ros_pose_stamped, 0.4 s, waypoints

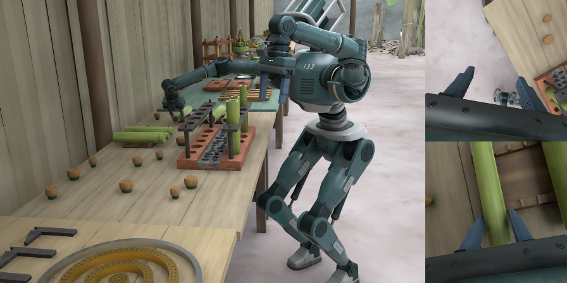R 355 -673 782, -37 -34 -86, -68 74 0, 46. L 585 378 1074, 18 -2 -98, 3 -100 2, 77. Base. Camera 1429 1380 1350, -51 -81 -30, -84 54 -5
right_pose: {position: {x: 0.3545, y: -0.6733, z: 0.7825}, orientation: {x: 0.351, y: -0.899, z: 0.096, w: 0.243}}
right_gripper: {position: 0.0458}
left_pose: {position: {x: 0.5850, y: 0.3785, z: 1.0745}, orientation: {x: 0.996, y: 0.014, z: 0.088, w: 0.009}}
left_gripper: {position: 0.0766}
base: {forward: 0.0000, left: 0.0000, turn_left: 0.000}

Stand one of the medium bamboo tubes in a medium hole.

right_pose: {position: {x: 0.3544, y: -0.6736, z: 0.7708}, orientation: {x: 0.351, y: -0.899, z: 0.096, w: 0.242}}
left_pose: {position: {x: 0.5849, y: 0.3787, z: 1.0747}, orientation: {x: 0.996, y: 0.014, z: 0.088, w: 0.009}}
base: {forward: 0.0001, left: 0.0002, turn_left: 0.000}
